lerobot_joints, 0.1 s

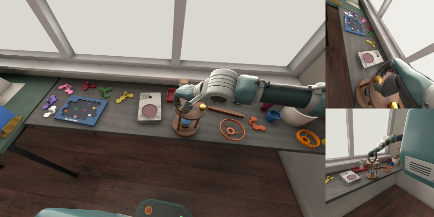R joints 96 45 -105 121 65 -47 40, 473 -5 199, 0 0 -100, 68 73 1, 19, tips 16 30 124, 24 64 125, 6 64 125, -10 40 59, -21 41 54. Torso joints 697. Base. Camera 125 11 650, 59 11 -80, 18 -98 0
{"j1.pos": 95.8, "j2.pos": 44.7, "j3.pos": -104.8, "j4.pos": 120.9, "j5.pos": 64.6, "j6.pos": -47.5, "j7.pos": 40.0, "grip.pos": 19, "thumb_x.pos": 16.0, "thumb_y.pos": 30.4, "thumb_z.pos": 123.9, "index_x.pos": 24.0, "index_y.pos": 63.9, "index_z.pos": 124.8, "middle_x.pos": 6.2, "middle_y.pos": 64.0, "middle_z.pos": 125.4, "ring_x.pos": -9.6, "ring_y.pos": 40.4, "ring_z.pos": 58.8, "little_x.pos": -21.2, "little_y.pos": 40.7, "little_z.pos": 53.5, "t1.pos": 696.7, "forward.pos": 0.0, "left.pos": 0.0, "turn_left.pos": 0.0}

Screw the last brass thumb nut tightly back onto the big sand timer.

{"j1.pos": 92.8, "j2.pos": 40.6, "j3.pos": -101.9, "j4.pos": 124.7, "j5.pos": 50.2, "j6.pos": -65.2, "j7.pos": 72.2, "grip.pos": 4, "thumb_x.pos": 15.1, "thumb_y.pos": 38.9, "thumb_z.pos": 121.8, "index_x.pos": 22.9, "index_y.pos": 58.3, "index_z.pos": 123.2, "middle_x.pos": 5.6, "middle_y.pos": 58.1, "middle_z.pos": 122.8, "ring_x.pos": -9.6, "ring_y.pos": 41.4, "ring_z.pos": 56.8, "little_x.pos": -21.2, "little_y.pos": 40.7, "little_z.pos": 51.5, "t1.pos": 696.6, "forward.pos": 0.0, "left.pos": -0.1, "turn_left.pos": 0.0}
